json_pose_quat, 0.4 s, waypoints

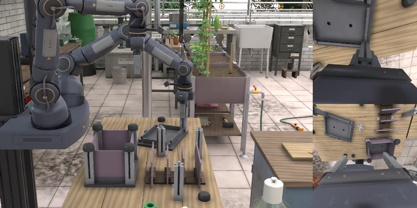R 415 -163 379, 0 0 -100, 0 -100 0, 110. L 616 117 96, 0 0 -100, 37 93 0, 30. Base. Camera 486 -1600 673, 0 96 -29, 100 0 0
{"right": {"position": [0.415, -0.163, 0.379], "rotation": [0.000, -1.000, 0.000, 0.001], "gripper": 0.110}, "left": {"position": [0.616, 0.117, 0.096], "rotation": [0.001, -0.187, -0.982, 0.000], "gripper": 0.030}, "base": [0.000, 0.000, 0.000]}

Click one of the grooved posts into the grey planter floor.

{"right": {"position": [0.413, -0.163, 0.380]}, "left": {"position": [0.615, 0.118, 0.074], "rotation": [0.000, -0.187, -0.982, 0.002], "gripper": 0.001}}
